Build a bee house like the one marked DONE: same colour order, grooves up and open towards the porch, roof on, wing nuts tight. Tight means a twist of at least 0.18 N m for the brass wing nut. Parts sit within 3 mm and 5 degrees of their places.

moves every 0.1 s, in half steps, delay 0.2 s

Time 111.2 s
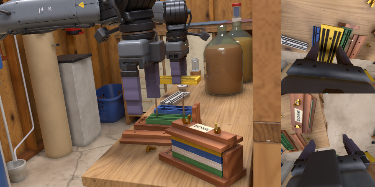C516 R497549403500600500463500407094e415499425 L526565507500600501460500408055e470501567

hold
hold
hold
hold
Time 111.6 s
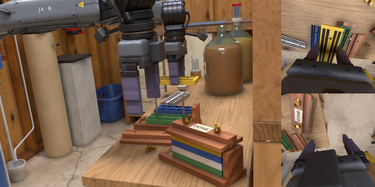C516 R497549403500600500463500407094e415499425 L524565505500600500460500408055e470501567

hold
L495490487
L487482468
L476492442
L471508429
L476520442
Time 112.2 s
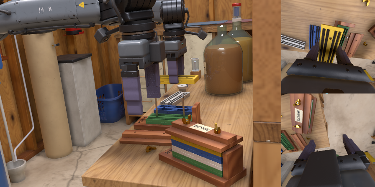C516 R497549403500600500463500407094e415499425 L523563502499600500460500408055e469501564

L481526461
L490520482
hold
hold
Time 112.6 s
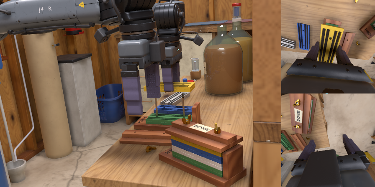C516 R497549403500600500463500407094e415499425 L517567490500600501460500408055e481504564

hold
hold
L500500500
L500502498
L500506498
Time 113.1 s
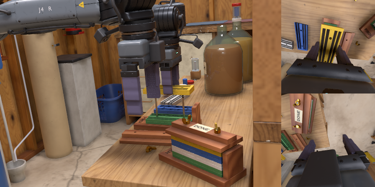C516 R497549403500600500463500407094e415499425 L517568489499600500460500408055e483505564

L500510500
L500512502
L500500500
hold
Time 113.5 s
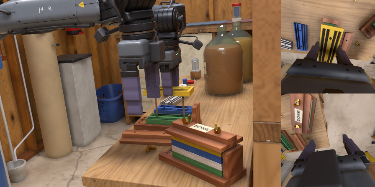C516 R497549403500600500463500407094e415499425 L517569489500600500460500409055e485505565

L500500502
hold
hold
hold
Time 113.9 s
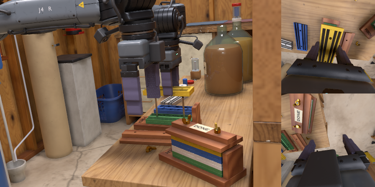C516 R497549403500600500463500407094e415499425 L517569489500600500460500408055e484505565

hold
L500502500
L500504500
L500504500
hold
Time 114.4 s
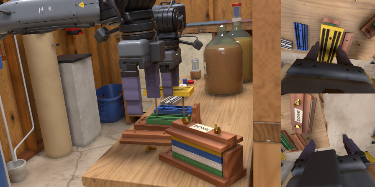C516 R497549403500600500463500407094e415499425 L517569489500600500460500408055e484505565

L500502500
L500504500
L500504500
L500504500
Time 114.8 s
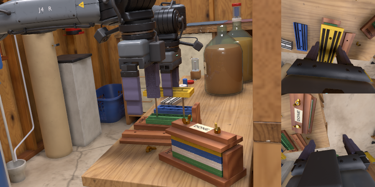C516 R497549403500600500463500407094e415499425 L517570489499600500460500408055e485505565

L500504500
L500504500
L500504500
L500504500
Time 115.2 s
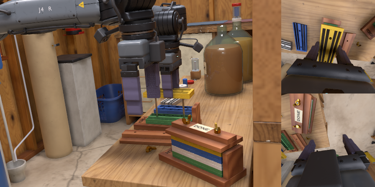C516 R497549403500600500463500407094e415499425 L517571489499600500460500408055e487505566

L500504500
L500504500
L500504500
L500504500
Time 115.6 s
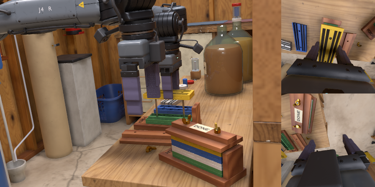C516 R497549403500600500463500407094e415499425 L517572489499600500460500408055e488505567

L500506500
hold
L500504500
hold
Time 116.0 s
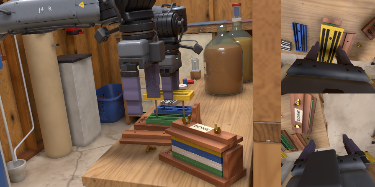C516 R497549403500600500463500407094e415499425 L517572489500600500460500408055e490505567

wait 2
L502504500
L500504498
hold
L496504499
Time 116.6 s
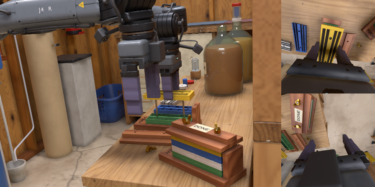C516 R497549403500600500463500407094e415499425 L517572489500600500460500408055e490505567

L496504501
L494504501
L495504503
hold
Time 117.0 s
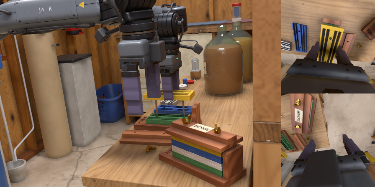C516 R497549403500600500463500407094e415499425 L517572489500600500460500408055e490505567

L497504505
hold
L499504502
L500502500
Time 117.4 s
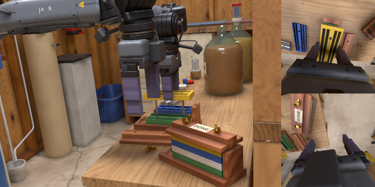C516 R497549403500600500463500407094e415499425 L517572489500600500460500408055e490504568

L502502500
L500504500
L500504500
L500504500
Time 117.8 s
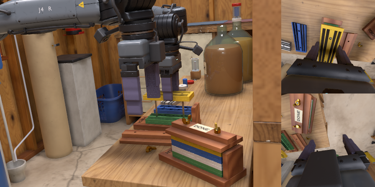C516 R497549403500600500463500407094e415499425 L517573490499600500460500408055e490505568

L500504500
L500504500
L500504500
L500504500
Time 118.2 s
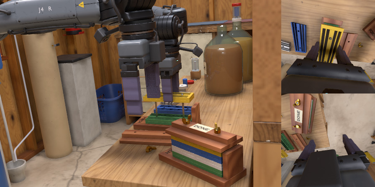C516 R497549403500600500463500407094e415499425 L517574490499600500460500408055e492504568

L502504500
L502504500
L500504500
L498504500
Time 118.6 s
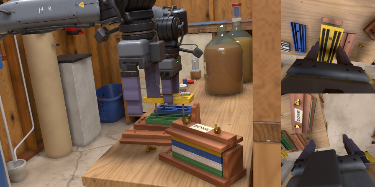C516 R497549403500600500463500407094e415499425 L517575489500600500460500409055e493504569

L498504500
L500504500
L502504500
L500504500
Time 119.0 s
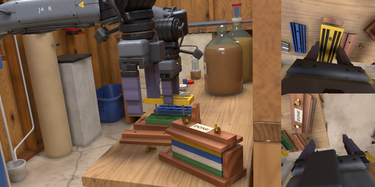C516 R497549403500600500463500407094e415499425 L517576490499600500460500408055e494504569

L500504500
L500504500
L500504500
L500506500
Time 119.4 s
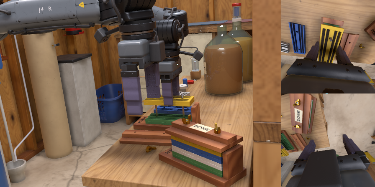C516 R497549403500600500463500407094e415499425 L517577489500600500460500408055e496504569

hold
L500504500
L500504500
L500504500
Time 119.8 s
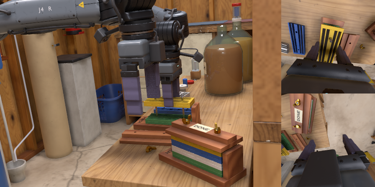C516 R497549403500600500463500407094e415499425 L517578489499600500460500408055e497504570

L500504500
L500504500
L500504500
L500504500
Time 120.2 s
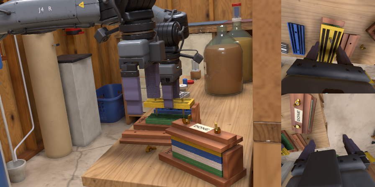C516 R497549403500600500463500407094e415499425 L517579490499600500460500408055e498504570

L500504500
L500504500
L500504500
L500504500
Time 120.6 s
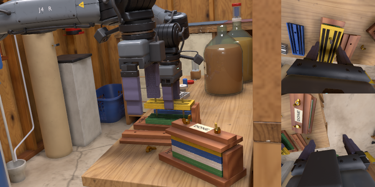C516 R497549403500600500463500407094e415499425 L517580489499600500460500408055e499504570

L500504500
L500504500
L500504500
L500504500
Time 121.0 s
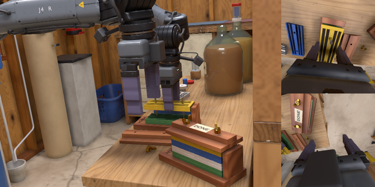C516 R497549403500600500463500407094e415499425 L517581489499600500460500408055e500504570

L500504500
L500504500
L500504500
L500504500
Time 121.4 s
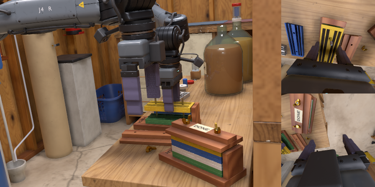C516 R497549403500600500463500407094e415499425 L517582489500600500460500408055e502504570

L500504500
L500504500
L500504500
L500504500
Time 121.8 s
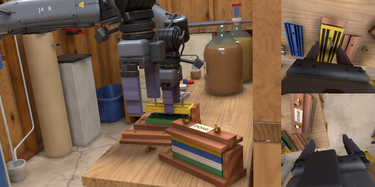C516 R497549403500600500463500407094e415499425 L517583489499600500460500408055e503504570

L500504500
L500504500
L500504500
L500504500
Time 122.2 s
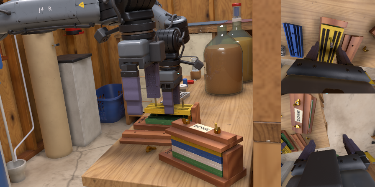C516 R497549403500600500463500407094e415499425 L517584490499600500460500408055e504503570

L500504500
L500504500
L500506500
hold
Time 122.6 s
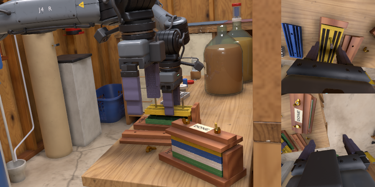C516 R497549403500600500463500407094e415499425 L517585489499600500460500408055e504503570

L500504500
L500504500
L500504500
L500504500
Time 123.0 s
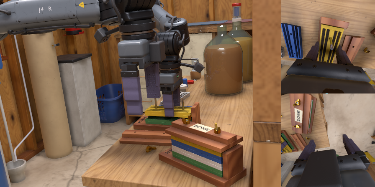C516 R497549403500600500463500407094e415499425 L517586489499600500460500408055e505503570

L500504500
L500504500
L500504500
L500504500
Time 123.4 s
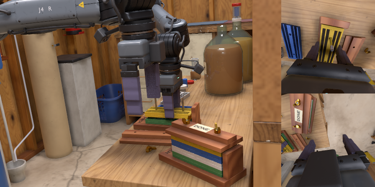C516 R497549403500600500463500407094e415499425 L517587489499600500460500408055e506503570

L500504500
L500504500
L500504500
L500504500
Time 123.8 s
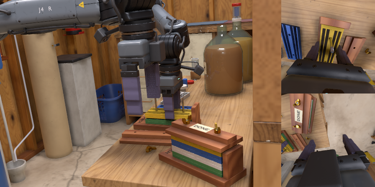C516 R497549403500600500463500407094e415499425 L517588489500600500460500408055e507503570

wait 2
L500500500500500500500
hold
L500500500500500498500
hold
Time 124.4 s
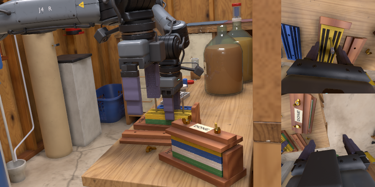C516 R497549403500600500463500407094e415499425 L517588490500600500460500408055e508503570

hold
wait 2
L500510500
L500518500
L500522500
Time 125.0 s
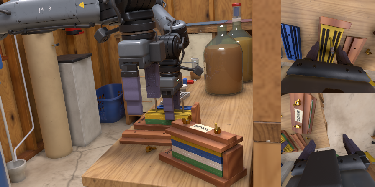C516 R497549403500600500463500407094e415499425 L517588490500600500460500408055e508503570

L500526500
L500528500
L500528500500498500516
hold
